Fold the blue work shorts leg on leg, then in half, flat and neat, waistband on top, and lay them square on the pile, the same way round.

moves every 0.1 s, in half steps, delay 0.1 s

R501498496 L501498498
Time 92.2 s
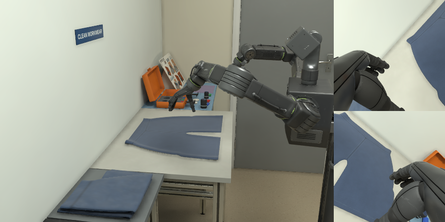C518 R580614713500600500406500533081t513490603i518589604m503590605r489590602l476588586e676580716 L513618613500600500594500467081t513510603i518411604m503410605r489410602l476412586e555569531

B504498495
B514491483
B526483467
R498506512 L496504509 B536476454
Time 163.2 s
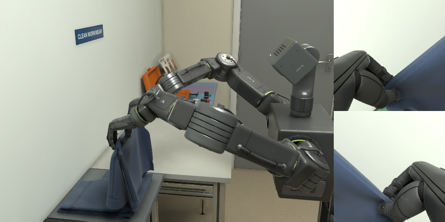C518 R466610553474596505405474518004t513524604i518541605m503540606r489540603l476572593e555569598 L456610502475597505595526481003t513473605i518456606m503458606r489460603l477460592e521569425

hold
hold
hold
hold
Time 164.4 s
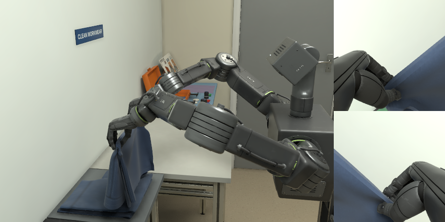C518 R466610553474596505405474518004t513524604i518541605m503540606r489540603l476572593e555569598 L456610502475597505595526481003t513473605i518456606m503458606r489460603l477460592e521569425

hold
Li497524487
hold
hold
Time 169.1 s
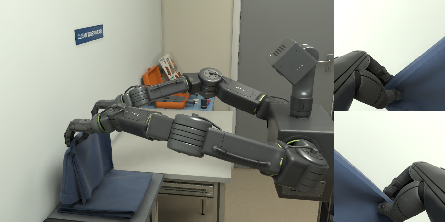C518 R425612564445583510418444516003t513525604i518541605m503541607r489540603l476572593e539583586 L416612513446584511582555484003t514472604i518456606m503458607r489460603l477460592e511583448

R461500513502500511500 L462500511502498511500
R464500510502500511500 L464500510502500511500
R466500510 L467500509503500510500
R471498508501500509500 L471498508503500510500
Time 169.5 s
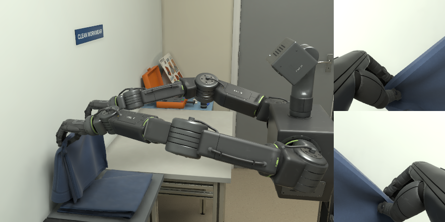C518 R419612566442581511421441515003t513525604i518541605m503541607r489540603l476572593e535587581 L410612515443581511580559485003t514472604i518456606m503458607r489460603l477460592e510587454

R476498506501500509500 L476498506
R486498503 L486498503502500507500
R495498502
hold
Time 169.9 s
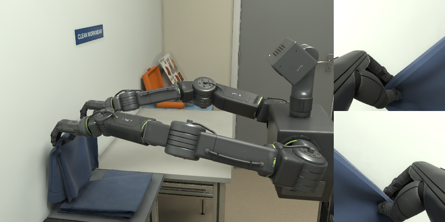C518 R415613567439579511423438515003t513525604i518541605m503541607r489540603l476572593e533590578 L406613515440579512578561485003t514472604i518456606m503458607r489460603l477460592e509590458

hold
hold
L504498500
hold
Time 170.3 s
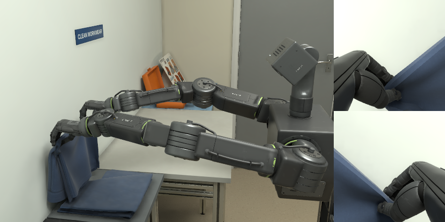C518 R415613567439578511423438515003t513525604i518541605m503541607r489540603l476572593e533590578 L406613515440579512577562485003t514472604i518456606m503458607r489460603l477460592e509590458

hold
hold
hold
R507496498
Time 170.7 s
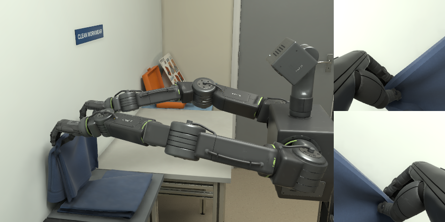C518 R415613567439578511423438515003t513525604i518541605m503541607r489540603l476572593e533590578 L406613516440579512577562485003t514472604i518456606m503458607r489460603l477460592e509590458

hold
hold
hold
hold
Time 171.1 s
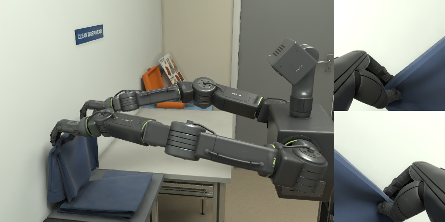C518 R415612567439578511423438515003t513525604i518541605m503541607r489540603l476572593e534590578 L406613516440579512577562485003t514472604i518456606m503458607r489460603l477460592e509590458

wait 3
R504504500 L505502498
R504510500 L505508498
R504516500 L505516498
R505520498 L503520499
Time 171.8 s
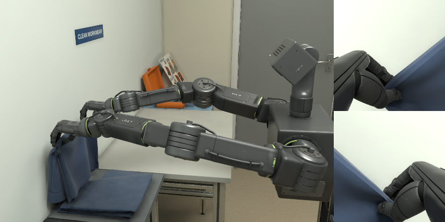C518 R415614567439578511423438515003t513525604i518541605m503541607r489540603l476572593e533590579 L406614516439579512577562485003t514472604i518456606m503458607r489460603l477460592e509591458

R505522498 L503522499
R507522498 L505522498
R509522499 L510522497
R513520499e500504504 L514520497
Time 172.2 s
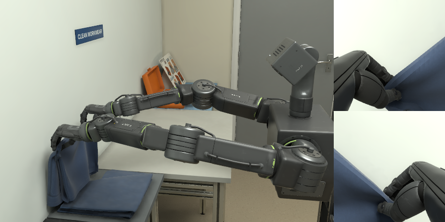C518 R415618566439578511423438515003t513525604i518541605m503541607r489540603l476572593e533592579 L406618516440579512577562485003t514472604i518456606m503458607r489460603l477460592e509592457

R520520497 L519520495
R525518497 L524518494
R526518495 L526520495e499498485
R524518494 L526518495
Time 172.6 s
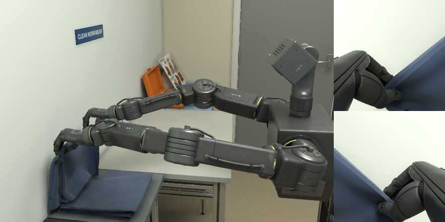C518 R419621566439578511423438515003t513525604i518541605m503541607r489540603l476572593e535592583 L409622515439579512577562485003t514472604i518456606m503458607r489460603l477460592e508592454

R523520496 L524518494
R523520496 L522518493
R523520496 L523520496
R523520496 L523522496
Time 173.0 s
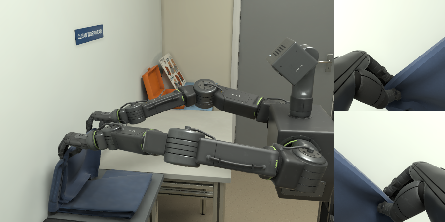C518 R422625565439578511423438515003t513525604i518541605m503541607r489540603l476572593e536593586 L412625514439579512577562485003t514472604i518456606m503458607r489460603l477460592e508592451

R521522495 L523524496
R521526495 L521526495
R523530496501500503500 L522528493
R523532496 L524530494499500502500
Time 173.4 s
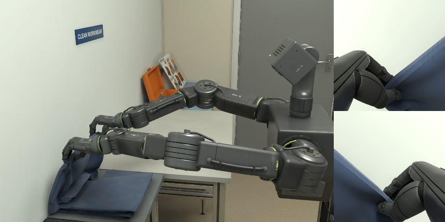C518 R425629565438578512424437515003t513525604i518541605m503541607r489540603l476572593e537595589 L415629514439579512577562485003t514472604i518456606m503458607r489460603l477460592e508594448

R526532495e504516512 L526532493501500503500
R528532494501500503500e506514513 L528534494500500504500
R533534493501500503500e507516516 L531534493
R534536494500500504500e508520518 L534534494500500504500
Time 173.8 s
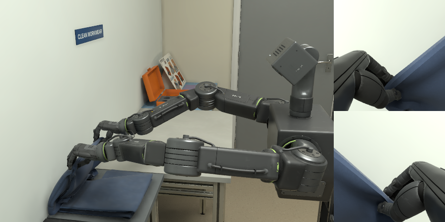C518 R428634564437577512424436514003t513525604i518541605m503541607r489540603l476572593e538597592 L419634513438578512576563485003t514472604i518456606m503458607r489460603l477460592e508596445

R537536493 L537536493
R539534494500500504500 L540536492500500504500
R541534492500500504500 L540534490e501514481
R542534491500500504500 L542534491502500505500e500516483
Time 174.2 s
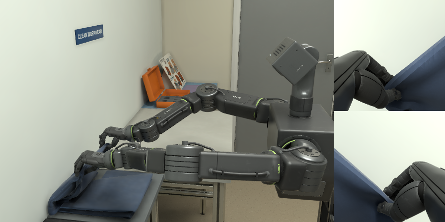C518 R435641563435575512426434514003t513525604i518542605m503541607r489540603l476572593e540600595 L425641512436576512575565486003t514472604i518456606m503458607r489460603l477460592e508599441

R541534492500500504500 L542534491
R541534492500500504500 L541534492502500505500
R541534492500500504500 L540534492500500504500
R541532492500500504500 L540532492500500504500
